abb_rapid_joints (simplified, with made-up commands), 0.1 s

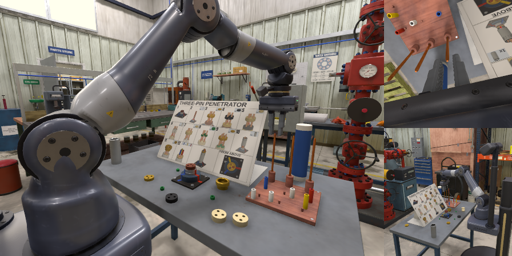R joints 21 50 48 0 82 -17, 609 -211 195, 0 0 -100, 8 100 0, 19. Torso joints 421. Base. Camera -39 -364 319, 76 62 -18, 63 -78 -1
MoveAbsJ [21.1,49.6,48.4,0.0,81.8,-16.7], v10, fine, tool0;
g_MoveTo 18.6;
Set_torso [420.8];
Set_base [0.0,0.0,0.0];

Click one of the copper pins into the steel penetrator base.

MoveAbsJ [21.0,50.5,50.6,0.0,78.8,-16.6], v150, fine, tool0;
Set_base [-0.1,0.0,0.0];
